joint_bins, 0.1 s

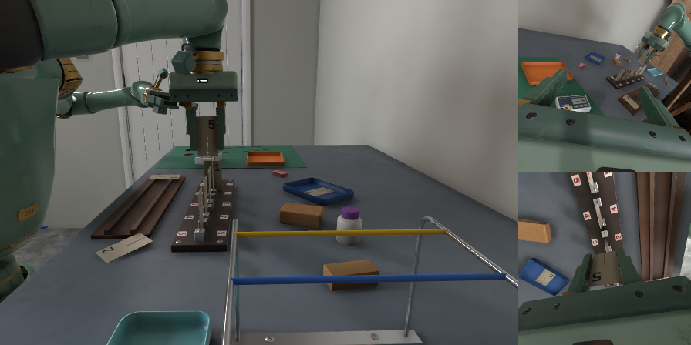R joints 111 19 -83 82 -128 122 107, 570 -73 132, 1 1 -100, -100 -8 -1, 36. L joints -47 50 63 133 -50 44 -69, 402 358 172, 75 -65 -11, -64 -76 16, 110. Torso joints 199. Camera 683 -652 237, -4 96 -26, 100 4 0

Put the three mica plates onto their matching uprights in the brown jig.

128 139 127 133 129 127 122 1 128 128 128 128 128 128 128 255 128
